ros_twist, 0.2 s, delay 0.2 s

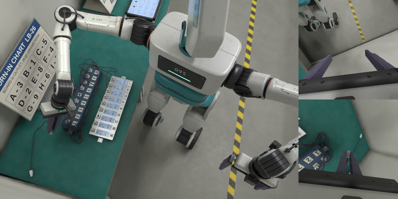R 566 -399 139, 52 -18 -84, 73 -42 54, 12. L 362 376 259, 0 0 -100, 0 100 0, 128. Base. Camera 646 137 1183, -37 -20 -91, -51 86 2

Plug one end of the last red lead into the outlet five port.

right_twist: {linear: {x: -0.258, y: -0.030, z: 0.042}, angular: {x: -0.94, y: 0.64, z: 0.49}}
right_gripper: {position: 0.000}
left_twist: {linear: {x: 0.000, y: 0.000, z: 0.000}, angular: {x: 0.00, y: 0.00, z: 0.00}}
left_gripper: {position: 0.128}
cmd_vel: {linear: {x: 0.000, y: 0.000}, angular: {z: 0.00}}
